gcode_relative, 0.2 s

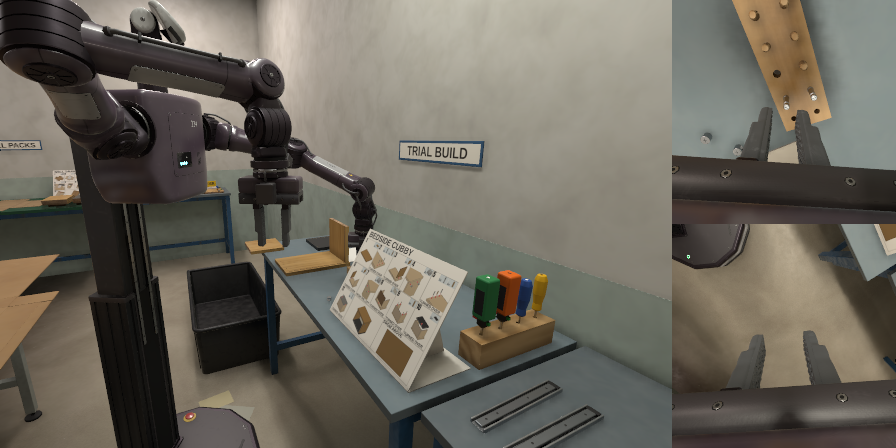R 443 -290 367, 0 0 -100, 100 0 0, 36. L 612 285 102, 0 1 -100, 100 0 0, 22. Base. Camera 620 -910 556, -9 97 -24, 100 9 0

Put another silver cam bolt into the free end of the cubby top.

T2 G91 G1 X0.9 Y-0.1 Z-0.2
